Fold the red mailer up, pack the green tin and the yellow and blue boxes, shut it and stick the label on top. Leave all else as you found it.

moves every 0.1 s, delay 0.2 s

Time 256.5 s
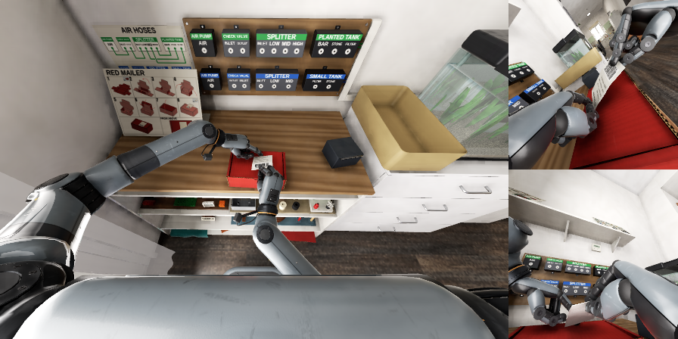C554 R506620342482531593547419536000t516538624i524548624m506544566r487542559e564617222 L489636369526597505405526480000t535422595i530387620m506460565r487462560e400580296 E500555

R500501502
hold
R500501502
hold
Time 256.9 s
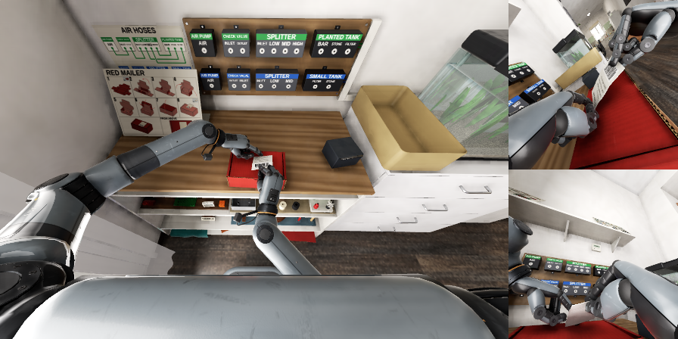C554 R506620342482531593547419536000t516538624i524548624m506544567r487542560e564617223 L490636369526596505406526480000t535422595i530388620m506460565r487462560e400580296 E500555

Li499515504
L498507500
L497501500499501505500i499516504
L496494500499501506500i499516504
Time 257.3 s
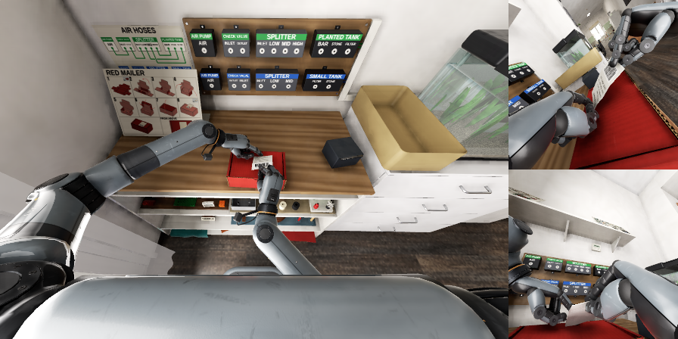C554 R506620342482531593547419536000t516538624i524548624m506544567r487542560e563617223 L490636369526596505406526480000t535422595i530389620m506460565r487462560e400580296 E500555

L497489500499500506500
R499501500 L499486499499500505500
R499505503 L502485497500501504500i500505502
R500511506 L505485495500501503500i501490498
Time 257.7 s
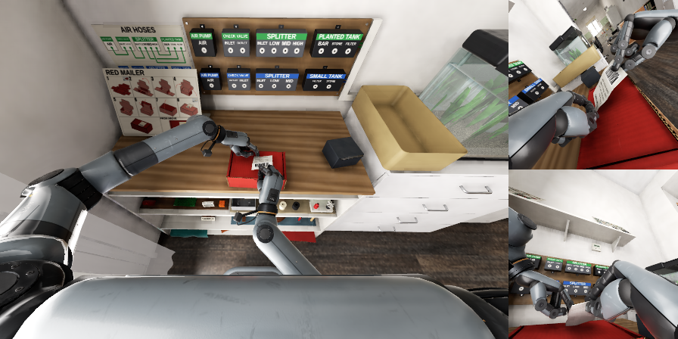C554 R506621342482531593547419536000t516538624i524548624m506544567r487542560e564617222 L489631368519598504404519481000t535422595i528404624m506460565r487462560e399576297 E500555

R500514508 L505491496i501488497
R500513508 L501497499500500501500
R500513507 Li501493498
R500512506
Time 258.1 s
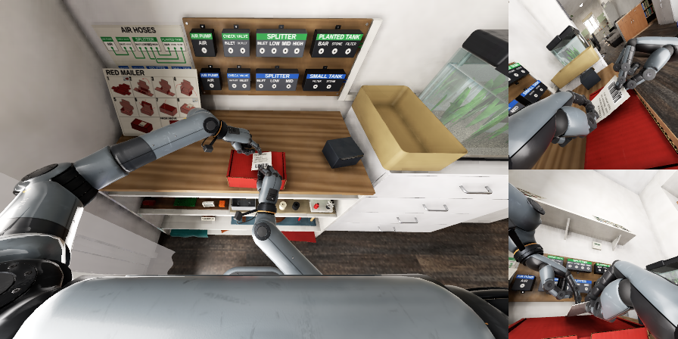C554 R506627346482531593547419536000t516538624i524548624m506544567r487542560e563618226 L490627366516599504403517482000t535422595i529393622m506460565r487462560e399574298 E500555

R500508504
hold
hold
hold
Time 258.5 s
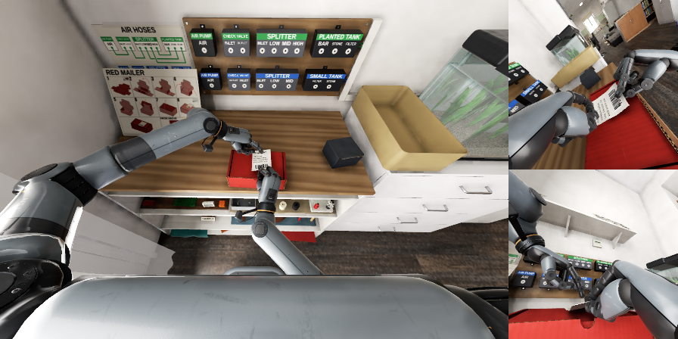C554 R506629347482531593547419536000t516538624i524548624m506544567r487542560e562618228 L490627366516599504403517482000t535422595i530390621m506460565r487462560e399574298 E500555

hold
hold
R500499499 L501500500
hold
